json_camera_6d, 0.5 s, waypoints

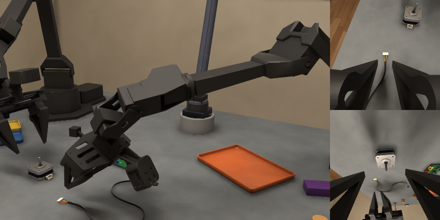R -290 70 790, 45 89 -3, 57 -26 78, 66. L -166 133 676, -54 72 44, 41 -23 88, 24. Camera 382, 0 -95 -31
{"right": {"position": [-0.290, 0.070, 0.790], "rotation": [-0.691, 0.366, 0.624, 0.570, -0.256, 0.781], "gripper": 0.066}, "left": {"position": [-0.166, 0.133, 0.676], "rotation": [-0.732, -0.658, 0.174, 0.414, -0.228, 0.881], "gripper": 0.024}}

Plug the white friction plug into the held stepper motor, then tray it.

{"right": {"position": [-0.280, 0.101, 0.794], "rotation": [-0.692, 0.363, 0.624, 0.569, -0.258, 0.781], "gripper": 0.066}, "left": {"position": [-0.170, 0.144, 0.680], "rotation": [-0.744, -0.651, 0.150, 0.396, -0.250, 0.884], "gripper": 0.018}}
